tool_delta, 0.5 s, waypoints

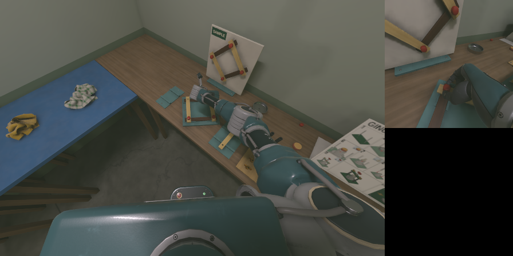R 127 679 601, -1 87 50, 100 -1 5, 8, tips 15 32 125, 16 65 125, 6 45 65, -11 42 57, -22 41 52. Base. Head -4 62. Camera 727, 0 88 47, 100 0 0

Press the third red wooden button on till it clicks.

R499501502500500500509t500491499i500507500m500500501r500500501l500500501 B500500500
